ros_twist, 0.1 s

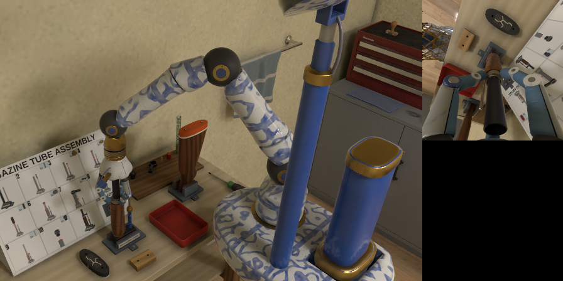R 413 319 188, 0 0 -100, 100 1 0, 30, tips 0 -21 146, 23 11 147, -19 11 146. Base. Camera -488 926 1095, 56 -62 -54, -71 -70 7

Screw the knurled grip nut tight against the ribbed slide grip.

twist: {linear: {x: -0.009, y: -0.001, z: -0.006}, angular: {x: 0.00, y: 0.00, z: 2.14}}
gripper: {position: 0.032}
thumb: {thumb_x: 0.000, thumb_y: 0.000, thumb_z: 0.000}
index: {index_x: 0.013, index_y: 0.009, index_z: -0.001}
middle: {middle_x: -0.013, middle_y: 0.003, middle_z: -0.005}
cmd_vel: {linear: {x: 0.000, y: 0.000}, angular: {z: 0.00}}
